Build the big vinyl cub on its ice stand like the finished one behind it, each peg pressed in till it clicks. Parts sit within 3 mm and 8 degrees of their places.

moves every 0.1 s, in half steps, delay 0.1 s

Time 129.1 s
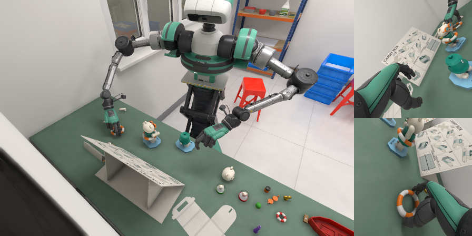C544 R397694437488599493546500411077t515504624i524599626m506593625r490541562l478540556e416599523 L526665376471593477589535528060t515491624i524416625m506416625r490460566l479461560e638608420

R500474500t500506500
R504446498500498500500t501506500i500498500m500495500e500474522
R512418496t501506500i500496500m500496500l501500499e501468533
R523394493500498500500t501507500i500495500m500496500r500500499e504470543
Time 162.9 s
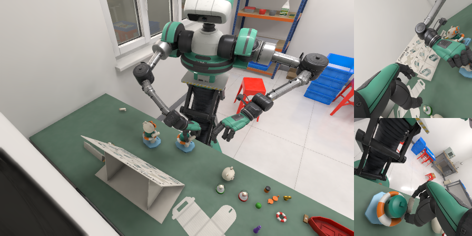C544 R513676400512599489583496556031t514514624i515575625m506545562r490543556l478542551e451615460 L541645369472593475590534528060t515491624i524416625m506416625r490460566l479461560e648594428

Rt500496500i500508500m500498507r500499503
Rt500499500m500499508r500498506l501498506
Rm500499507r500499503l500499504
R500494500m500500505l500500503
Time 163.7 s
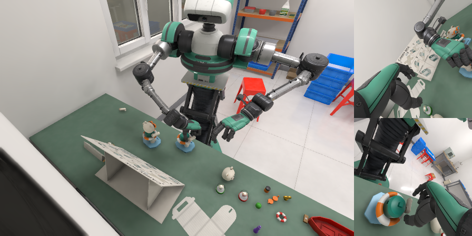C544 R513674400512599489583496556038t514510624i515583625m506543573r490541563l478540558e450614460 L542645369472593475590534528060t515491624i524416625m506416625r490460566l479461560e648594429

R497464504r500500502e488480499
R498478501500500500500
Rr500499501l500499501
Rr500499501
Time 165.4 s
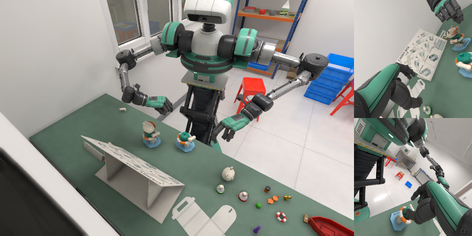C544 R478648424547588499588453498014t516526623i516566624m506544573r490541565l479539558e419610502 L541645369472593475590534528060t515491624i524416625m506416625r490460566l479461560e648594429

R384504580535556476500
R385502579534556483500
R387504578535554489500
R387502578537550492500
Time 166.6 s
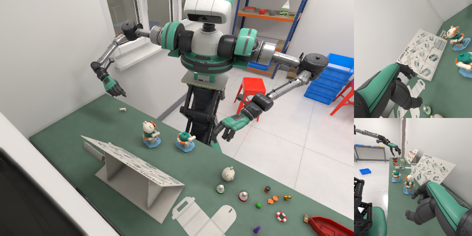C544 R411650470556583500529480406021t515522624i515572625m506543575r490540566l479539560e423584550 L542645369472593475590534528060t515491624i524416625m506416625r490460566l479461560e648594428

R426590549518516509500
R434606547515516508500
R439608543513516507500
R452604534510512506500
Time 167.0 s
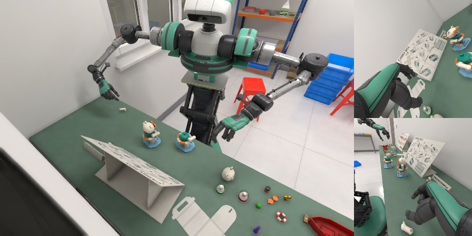C544 R395666481552585504517494402021t515522624i515572625m506543575r490540566l479539560e421589546 L541645369472593475590534528060t515491624i524416625m506416625r490460566l479461560e648594429

R467596524507508505500
R485572510
R495544503
R499520498
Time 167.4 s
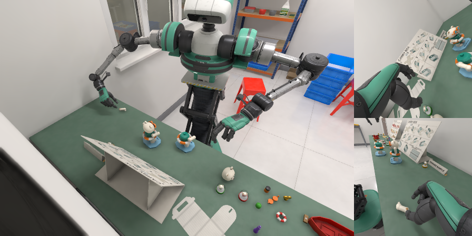C544 R387685486551586505510499401021t515522624i515572625m506543575r490540566l479539560e419599539 L541645369472593475590534528060t515491624i524416625m506416625r490460566l479461560e648594429

R502508499
R502502499
hold
R500500500
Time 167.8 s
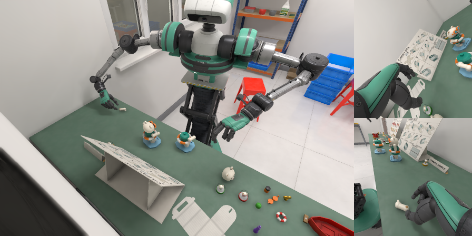C544 R387688486550586505510499401021t515522624i515572625m506543575r490540566l479539560e419601538 L541645369472593475590534528060t515491624i524416625m506416625r490460566l479461560e648594428

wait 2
R505504502
R509508504500502500500
R517516507
R520522508
R524528508
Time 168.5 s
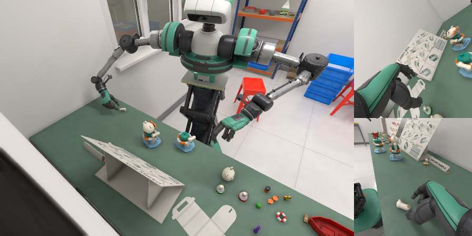C544 R389689487550587504509499400021t515522624i515572625m506543575r490540566l479539560e419601539 L541645369472593475590534528060t515491624i524416625m506416625r490460566l479461560e648594428

R522528504
R516522501
R511514499
R504506500
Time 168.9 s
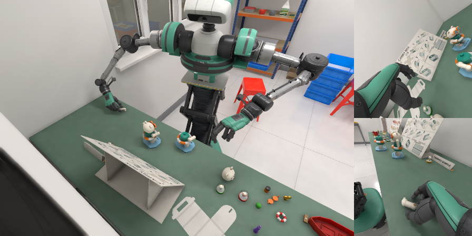C544 R393695488550586504510500400021t515522624i515572625m506543575r490540566l479539560e419602539 L541645369472593475590534528060t515491624i524416625m506416625r490460566l479461560e648594429

hold
hold
Rt500505500i500495500
hold
Ri500495500
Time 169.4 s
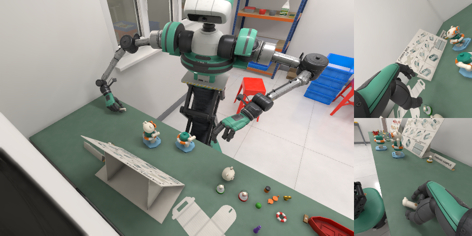C544 R393696487550586504509499400020t515522624i515572625m506543574r490540566l479539560e419602539 L542645369472593475590534528060t515491624i524416625m506416625r490460566l479461560e648594428

Rt500504500i500495500
Ri500495500
Rt499503500i500494500
Rt499504500i500494500
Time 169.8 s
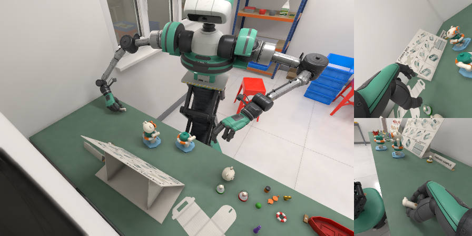C544 R393696487550586504509499400012t516528624i515566626m506543574r490540566l479539560e419602539 L542645369472593475590534528060t515491624i524416625m506416625r490460566l479461560e648594428

Ri500494500
Rt500504500i501494500
Rt500504500
Rt500504499i501494498m500500499r500500499
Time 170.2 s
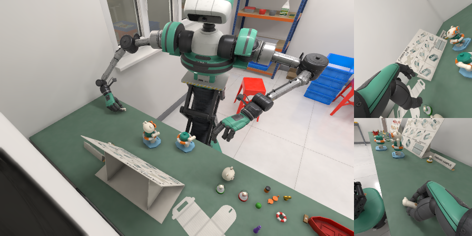C544 R393696488550586504509499400006t515531624i515560626m506543574r490540566l479539560e419602539 L542645369472593475590534528060t515491624i524416625m506416625r490460566l479461560e648594428

Rt501512496i502487495m500500497r500500497l500500498
Rt501519493i503480491l501500497
Rt501517494i503483493m500500497r500500497
Rt501510497i502490497m500500497r500500497l501501497
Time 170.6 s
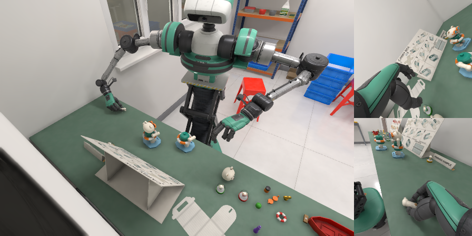C544 R393696488550587504509500400004t516532624i516558625m506544572r490540564l479539558e419602539 L541645369472593475590534528060t515491624i524416625m506416625r490460566l479461560e648594428

Rt500508498i501492498m500500497r500500497
Rm500500497r500500497l500500498
Rm500500497r500500497l500500498
Rt501511497i502490496m500500497l500500498
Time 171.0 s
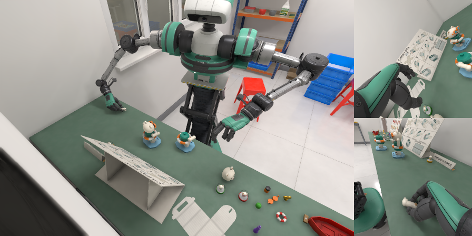C544 R394696488550586504510500400005t515531624i516558626m507544569r490540561l479540555e419602539 L542645369472593475590534528060t515491624i524416625m506416625r490460566l479461560e648594429

R500500500t501509498i502492497m500500497r500501497l500501498 L498502501
R500488500m500500497l500501498 L491510505
R502472499503500501500i501492497m500500497 L481522507
R504440495505498502500m500501498r499501499l500501499 L465544516501500502500
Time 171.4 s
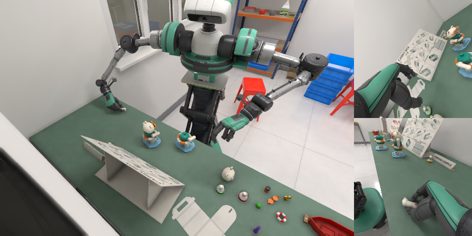C544 R394695488550586504510500400005t515532624i517559626m507544565r491541557l479541552e419601540 L541646369472593475590534528060t515491624i524416625m506416625r490460566l479461560e648595428

R511414490510494502500 L452562520
R521390480520488503500t501509497i501490497m500501499r499501499 L444572526501500502500
R534380469530484505500t501511496i502488496r500502499 L443568525501500502500
R541374461535480507500t501513496i502486495 L458552519
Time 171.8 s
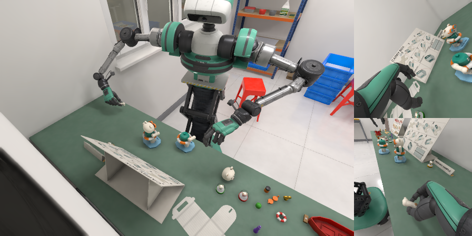C544 R396680486548587513513507401005t516532624i516559625m507545563r490542556l478542551e420590545 L532657373472593475590535528060t515491624i524416625m506416625r490460566l479461560e643601423

R544374459539478507500t502515495i503484494 L474532511501500502500
R548376458537476510500t502516495i503482493 L489516505
R554386457530478514500t502518494i504480492 L495508503
R568414452508480520500i503481492 L498502501
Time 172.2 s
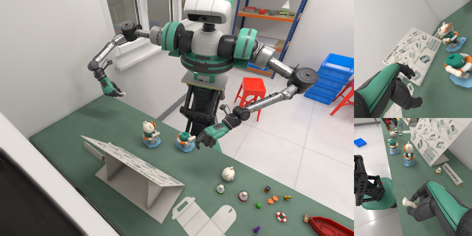C544 R404655479539583541526533409004t516532624i516559625m507545563r490543556l478542551e421584547 L526664376471593476589535528060t515491624i524416625m506416625r490460566l479461560e639607421

R583446446487480527500
R595474440465480536500
R602488436453482540500
R600496431444482540500
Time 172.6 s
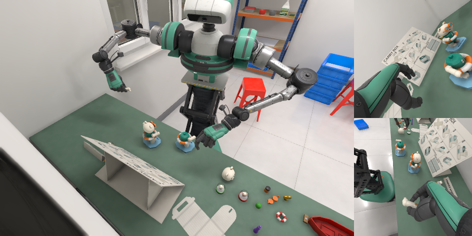C544 R418642469515590541532534412004t516532624i516558625m507545562r490543556l478542551e423580550 L525665376471593476589535528060t515491624i524416625m506416625r490460566l479461560e638608420

R589500423444480540500 L500500500
R571504405442480541500
R558504385442480541500
R554506369444478540500
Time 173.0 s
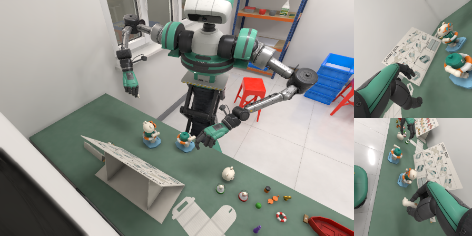C544 R435642452484599505537511408004t516532624i516558625m507545562r490543556l478542551e425576553 L526665376471593476589536528060t515491624i524416625m506416625r490460566l479461560e638608420

R560506359446478539500
R581506364448480538500
R603506376448482538500e485636384
R622512401447482536500e509638394
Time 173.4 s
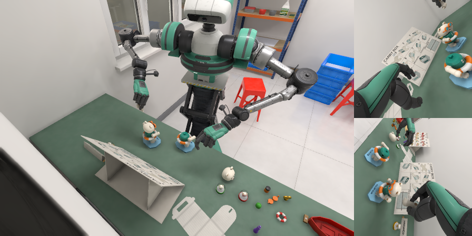C544 R446643424460586467550490414004t516532624i516558625m507545562r490543556l478542551e418596537 L525665376471593476589535528060t515491624i524416625m506416625r490460566l479461560e638608420

R635522431446480535500
R628540473449480524500
R602556515454478515500
R577570546458478506500
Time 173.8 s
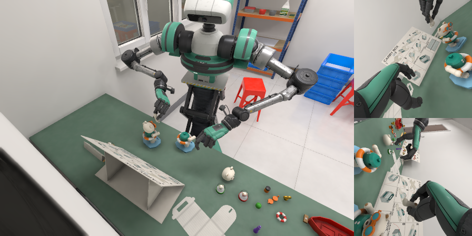C544 R470645408450558435564474428004t516532624i516558625m507545562r490543556l478542551e422622521 L525665376471593476589535528060t515491624i524416625m506416625r490460566l479461560e638608420

R563574549463476503500
R553576538469478500500
R548578527471480501500e539538532
R542580517478482500500t502517495i503484494e529532508
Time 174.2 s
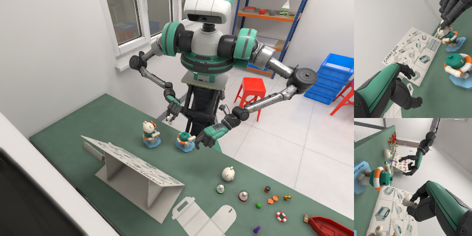C544 R484658415460537416574459447004t516532624i516558625m507545562r490543556l478542551e431633532 L525665376471593476589536528060t515491624i524416625m506416625r490460566l479461560e638608420

R537576506482486500500t502511497i502490497e524532485
R525560496t501509497i501491497
R515536494t501508498i501492497
R506516495500498500500t501510497i502489496
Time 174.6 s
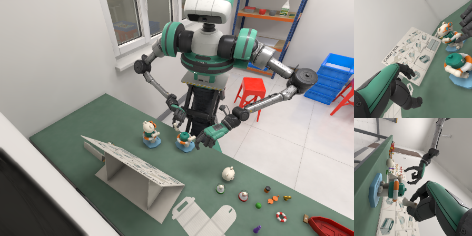C544 R492672417468526409578453459005t516532624i516559626m507545562r490543556l478542551e436639532 L525665376471593476589535528060t515491624i524416625m506416625r490460566l479461560e638608420

R504508498t500508498i501491497
hold
hold
R499500498i501492498
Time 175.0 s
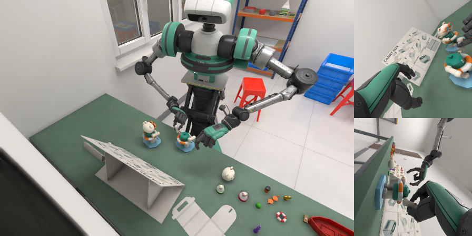C544 R493675416469526409579453460005t516532624i516559625m507545562r490543556l478542551e437641531 L525665376471593476589536528060t515491624i524416625m506416625r490460566l479461560e638608420

hold
hold
hold
R499498498496500506500
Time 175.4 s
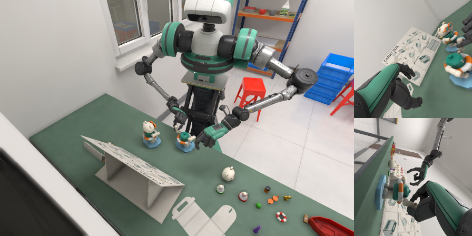C544 R493675416469526409579453460005t516532624i516559626m507545562r490543556l478542551e437641530 L525665376471593476589536528060t515491624i524416625m506416625r490460566l479461560e638608420

R500496496494498510500
R502498495
hold
R503500496
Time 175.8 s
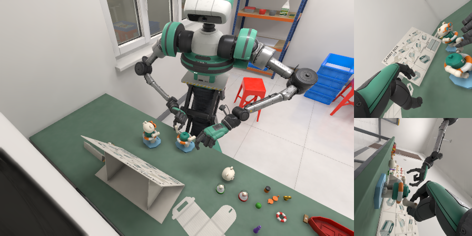C544 R493674415468522408581456462005t516532624i516559626m507545562r490543556l478542551e437641530 L525665376471593476589536528060t515491624i524416625m506416625r490460566l479461560e638608420

R503500496501500502500
R504498495
R505500497
R506498495
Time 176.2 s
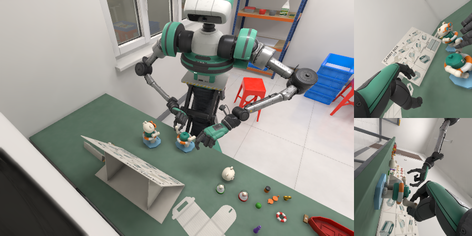C544 R493674414468523408581457461005t516532624i516559626m507545562r490543556l478542551e438642529 L525665376471593476589536528060t515491624i524416625m506416625r490460566l479461560e638608420

R504500495
R504498495
R504500495
R504500495
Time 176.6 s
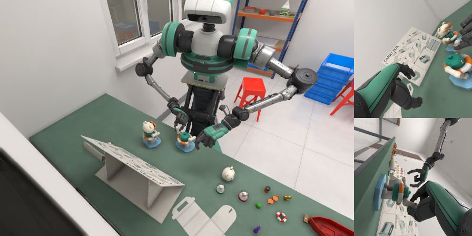C544 R494674414468523408581457461005t515532624i516559626m507545562r490543556l478542551e438642529 L525665376471593476589536528060t515491624i524416625m506416625r490460566l479461560e638608420

hold
hold
hold
hold
R497500504
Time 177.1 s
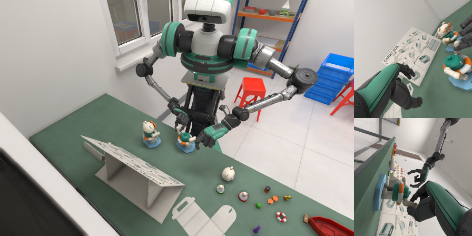C544 R495674413468523408581457461005t515532624i516559626m507545562r490543556l478542551e439643528 L525665376471593476589536528060t515491624i524416625m506416625r490460566l479461560e638608420

R493500508500498500500
R491500509
R491498509500496500500
R495498507
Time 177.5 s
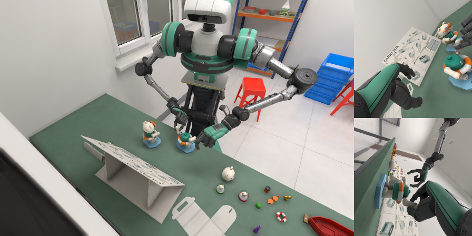C544 R494674414469523408582457462005t515532624i516559626m507545562r490543556l478542551e438642529 L525665376471593476589536528060t515491624i524416625m506416625r490460566l479461560e638608420

hold
hold
R500500500
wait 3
R501500497497496499500
R504500495497494499500
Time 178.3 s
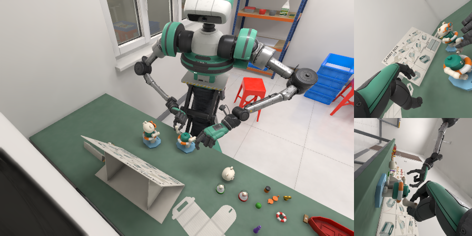C544 R493674415470523407582457463005t515532624i516559626m507545562r490543556l478542551e437640529 L525665376471593476589536528060t515491624i524416625m506416625r490460566l479461560e638608420

R504500495
R504498495
R503498496
R503498496
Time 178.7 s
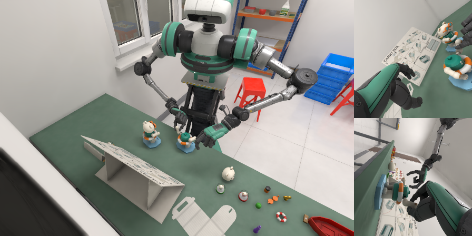C544 R494674414473522406583456466005t515532624i516559626m507545562r490543556l478542551e436640528 L525665376471593476589536528060t515491624i524416625m506416625r490460566l479461560e638608420

R504500495
R504500495
R504500495
R504500495
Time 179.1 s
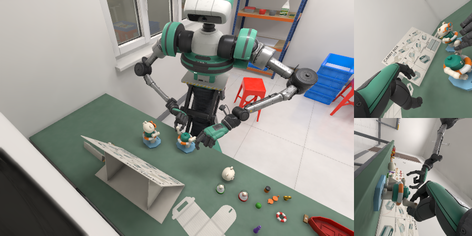C544 R495674413473522406583456466005t515532624i516559626m507545562r490543556l478542551e437641528 L525665376471593476589536528060t515491624i524416625m506416625r490460566l479461560e638608420

R506500495
hold
R505500497
hold
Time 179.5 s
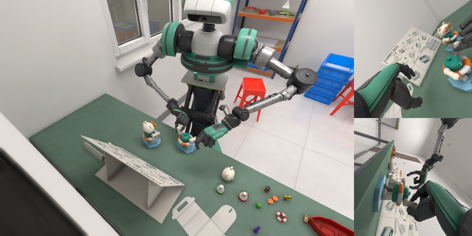C544 R496674412473522406583456466005t515532624i516559626m507545562r490543556l478542551e438642527 L525665376471593476589536528060t515491624i524416625m506416625r490460566l479461560e638608420

R502500499
hold
hold
R502498499
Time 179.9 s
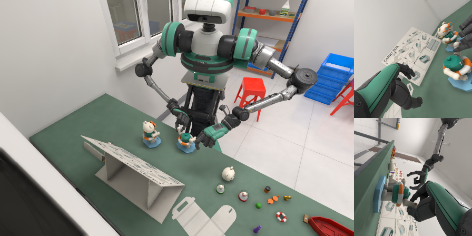C544 R496674412473522406583456466005t515532624i516559626m507545562r490543556l478542551e438642527 L525665376471593476589536528060t515491624i524416625m506416625r490460566l479461560e638608420

R504498495
hold
R503500496
hold
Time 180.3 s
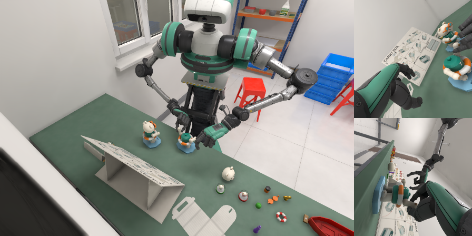C544 R497674411473522406583456466005t515532624i516559626m507545562r490543556l478542551e438643526 L525665376471593476589536528060t515491624i524416625m506416625r490460566l479461560e638608420

hold
hold
Rt501504499i501495498
Rt499500500i500499500
Rt500499500i500501500
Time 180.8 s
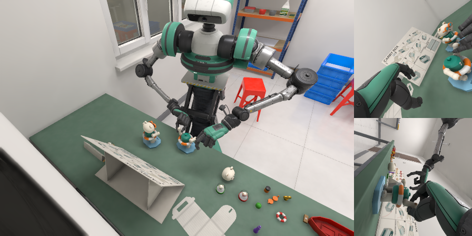C544 R497674411473522406583456466005t515532624i516559626m507545562r490543556l478542551e439643526 L525665376471593476589536528060t515491624i524416625m506416625r490460566l479461560e638608420

Rt500498500i500502500
Ri500502500
Rt500497500i499503500
Rt500494500i499508500m500499504r500498504l500499501
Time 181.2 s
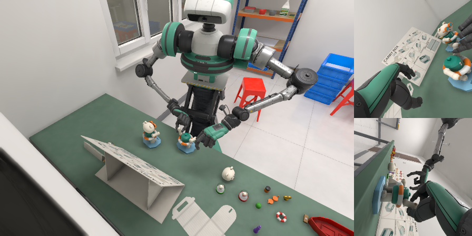C544 R497674411473522406583456466008t515530624i516561626m507545562r490543556l478542551e439643526 L525665376471593476589536528060t515491624i524416625m506416625r490460566l479461560e638608420

Rt500496500r500499503l501498505
Rt500498500i500504499m500499508r500498507l500499504
Rm500500505l500499503
R500496504r500500504l500500502
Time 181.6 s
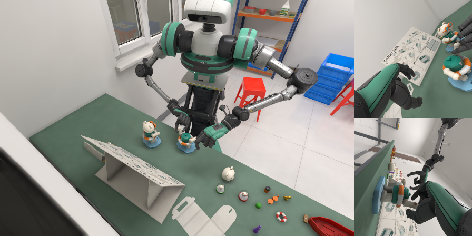C544 R497674411473522406583456466016t515525624i515568626m507544567r490542560l478540555e439643526 L525665376471593476589536528060t515491624i524416625m506416625r490460566l479461560e638608420

R503492510m499500502r500500502
R506484521m499500502r500500502l500500502
R510476533m500500502
R509472536m500500502r500500502l500500502
